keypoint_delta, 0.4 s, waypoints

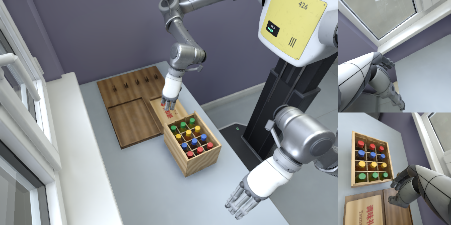R 13 751 698, -9 96 28, -30 24 -92, 25, tips 15 30 134, 25 71 136, 7 71 135, -11 43 71. L 216 632 245, 0 100 0, 81 0 58, 104, tips 9 10 133, 25 -112 135, 7 -113 135, -11 -113 131. Base. Camera 964, 0 76 65, 100 0 0

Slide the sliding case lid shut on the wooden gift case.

R433553609524502495562501501t500500500m500500500r500501500 L500500501500500499500500499 B500500500
